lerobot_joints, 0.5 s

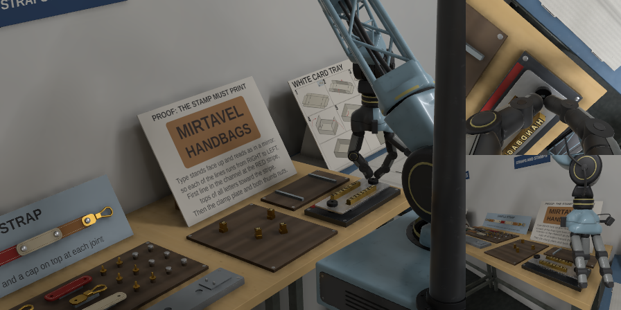R joints 7 43 -43 108 41 45 66, 547 -399 55, 0 0 -100, -76 -65 0, 0, tips 0 -13 176, 30 126 155, 0 11 178, -30 126 155. Torso joints 508. Base. Camera -606 1072 809, 71 -61 -35, -67 -74 -6
{"j1.pos": 7.3, "j2.pos": 42.8, "j3.pos": -42.8, "j4.pos": 108.5, "j5.pos": 40.8, "j6.pos": 45.4, "j7.pos": 66.3, "grip.pos": 0, "thumb_x.pos": 0.0, "thumb_y.pos": -12.6, "thumb_z.pos": 175.8, "index_x.pos": 30.3, "index_y.pos": 126.3, "index_z.pos": 155.4, "middle_x.pos": 0.0, "middle_y.pos": 10.9, "middle_z.pos": 178.5, "ring_x.pos": -30.3, "ring_y.pos": 126.0, "ring_z.pos": 155.2, "t1.pos": 507.8, "forward.pos": 0.0, "left.pos": 0.0, "turn_left.pos": 0.0}

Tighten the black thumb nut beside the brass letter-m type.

{"j1.pos": 15.9, "j2.pos": 38.8, "j3.pos": -30.7, "j4.pos": 108.1, "j5.pos": 29.4, "j6.pos": 41.5, "j7.pos": 25.6, "grip.pos": 0, "thumb_x.pos": 0.0, "thumb_y.pos": -12.5, "thumb_z.pos": 175.1, "index_x.pos": 30.3, "index_y.pos": 125.9, "index_z.pos": 155.8, "middle_x.pos": 0.0, "middle_y.pos": 10.6, "middle_z.pos": 178.4, "ring_x.pos": -30.3, "ring_y.pos": 126.0, "ring_z.pos": 155.1, "t1.pos": 507.7, "forward.pos": 0.0, "left.pos": 0.0, "turn_left.pos": 0.0}
